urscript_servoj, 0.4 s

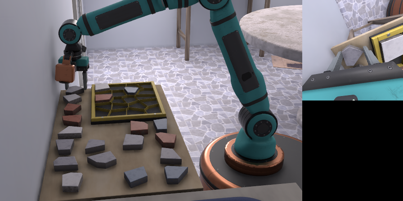R joints -2 18 91 0 71 -83, 824 33 825, 0 0 -100, -100 7 0, 63. Camera 548 1505 1423, -2 -91 -41, -100 2 -1
servoj([-0.0429, 0.3162, 1.5904, -0.0003, 1.2327, -1.4565])
rq_move(108)

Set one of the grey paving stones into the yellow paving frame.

servoj([-0.0471, 0.2969, 1.5531, -0.0010, 1.2908, -1.4741])
rq_move(119)
